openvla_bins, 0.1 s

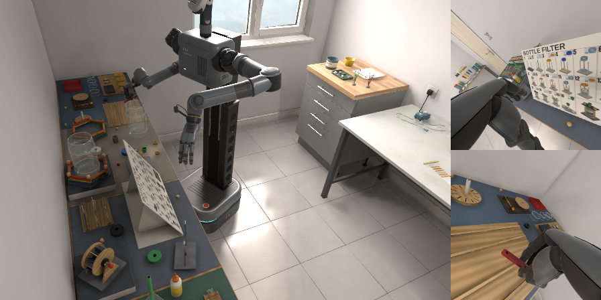R -628 -343 2125, -6 79 62, -83 -38 40, 4, tips 16 36 123, 24 57 125, 6 57 124, -13 42 57. L -169 12 1408, -5 79 61, 16 -59 79, 96, tips 17 13 122, 29 -106 123, 6 -107 125, -18 -107 121. Base. Camera 1143, 6 -79 -61

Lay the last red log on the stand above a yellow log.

127 128 127 128 116 118 0 128 128 128 128 128 128 128 128 128 128 128 128 128 128 128 128 128 128 255 128 128 128 128 128 128 128 128 128 128 128 128 128 128 128
